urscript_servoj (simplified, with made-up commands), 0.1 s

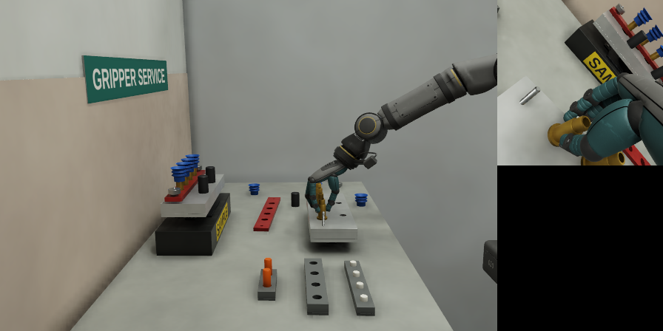R joints 12 17 -1 103 22 23 -31, 557 -79 89, 4 -1 -100, 100 0 4, 11, tips 12 25 104, 21 49 106, 5 49 105. Torso joints 488. Base. Camera 626 1023 413, 9 -98 -20, -100 -9 -3
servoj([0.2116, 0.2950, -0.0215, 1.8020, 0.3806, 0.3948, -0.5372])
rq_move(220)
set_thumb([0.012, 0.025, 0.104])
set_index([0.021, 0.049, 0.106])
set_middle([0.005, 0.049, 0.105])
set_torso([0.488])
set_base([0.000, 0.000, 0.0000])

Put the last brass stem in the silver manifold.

servoj([0.2113, 0.2950, -0.0212, 1.8028, 0.3808, 0.3946, -0.5369])
rq_move(206)
set_thumb([0.012, 0.023, 0.104])
set_index([0.022, 0.051, 0.106])
set_middle([0.005, 0.052, 0.106])
set_base([0.000, 0.000, 0.0002])
